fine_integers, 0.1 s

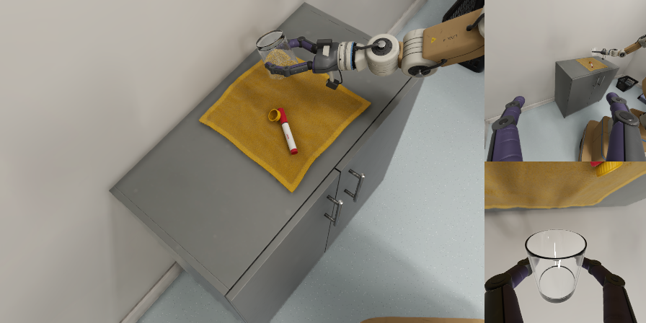R 448 -706 134, 96 -20 -21, 25 94 23, 62, tips 0 -52 146, 0 27 147. L 444 312 336, 32 -87 -37, -91 -39 13, 126, tips 0 75 146, 0 -74 147. Camera 409 -43 908, 12 -46 -88, -99 -4 -11
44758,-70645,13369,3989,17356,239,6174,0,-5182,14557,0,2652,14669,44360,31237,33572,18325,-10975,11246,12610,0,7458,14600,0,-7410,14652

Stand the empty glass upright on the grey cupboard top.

44981,-69963,13558,4087,17365,354,4676,0,-2564,14369,0,-948,13071,44350,31249,33577,18316,-10973,11262,12610,0,7458,14600,0,-7410,14652
